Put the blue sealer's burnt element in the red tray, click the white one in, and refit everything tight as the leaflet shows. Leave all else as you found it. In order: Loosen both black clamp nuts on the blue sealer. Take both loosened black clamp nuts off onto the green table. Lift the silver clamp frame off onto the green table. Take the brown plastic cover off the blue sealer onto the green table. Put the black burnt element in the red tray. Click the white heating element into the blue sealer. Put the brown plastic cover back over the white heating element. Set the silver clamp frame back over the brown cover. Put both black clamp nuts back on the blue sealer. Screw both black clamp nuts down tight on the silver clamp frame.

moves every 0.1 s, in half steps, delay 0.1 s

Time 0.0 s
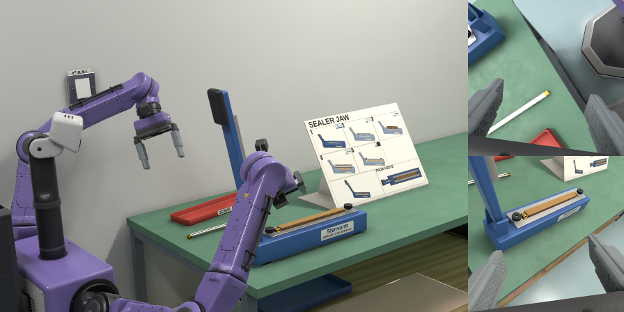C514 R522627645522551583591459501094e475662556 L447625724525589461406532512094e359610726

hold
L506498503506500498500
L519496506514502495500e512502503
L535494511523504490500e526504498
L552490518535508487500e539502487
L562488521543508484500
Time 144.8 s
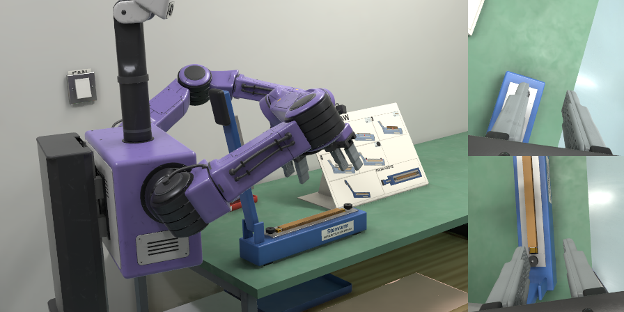C514 R534626680520590538566516427040e535569576 L577636730545588514566478428040e470573732

hold
hold
hold
hold
hold
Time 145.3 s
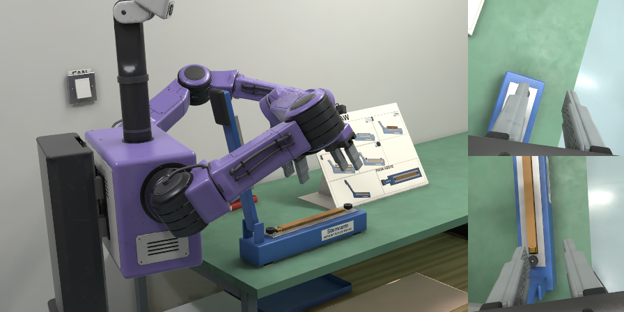C514 R534626680520590538566516427040e535569576 L577636730545588514566478428040e470573732

hold
hold
hold
hold
hold
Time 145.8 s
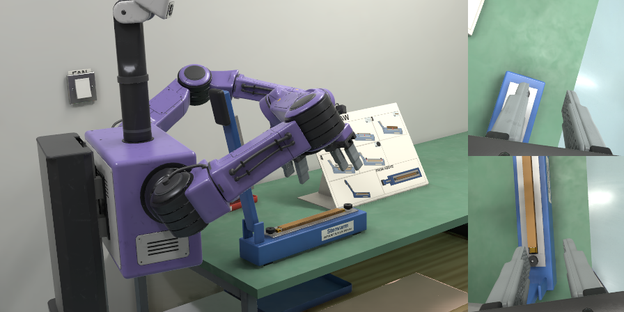C514 R534626680520590538566516427040e535569576 L577636730545588514566478428040e470573732

done
